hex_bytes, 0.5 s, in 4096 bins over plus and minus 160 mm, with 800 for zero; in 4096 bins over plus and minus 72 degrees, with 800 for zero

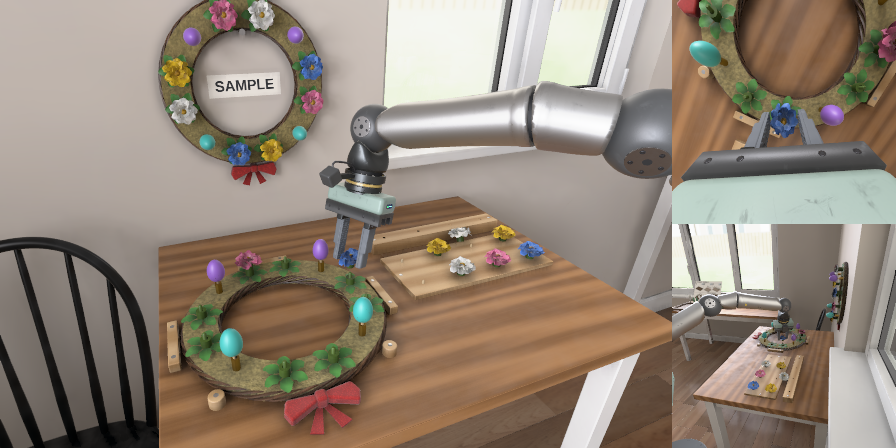R 24 376 624, -17 97 -19, -78 -1 62, 39. Base. Camera 454, 0 45 89, 100 0 0

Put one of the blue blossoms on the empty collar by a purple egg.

7FB800820800800800A77800800800
